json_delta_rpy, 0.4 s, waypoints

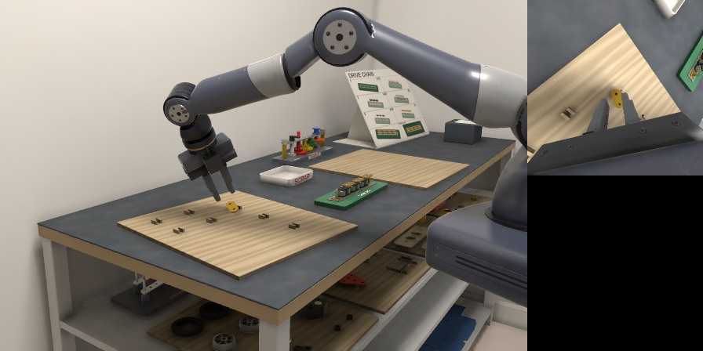R 596 305 54, 9 -44 -90, -23 -88 41, 25. Base. Camera -371 875 381, 79 -56 -25, -57 -82 1

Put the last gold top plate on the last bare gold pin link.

{"arm": {"position": {"x": 1.9, "y": -15.2, "z": -25.6}, "rotation": {"roll": -0.3, "pitch": 0.3, "yaw": -1.2}}, "base": {"forward": -0.1, "left": 0.1, "turn_left": 0.0}}
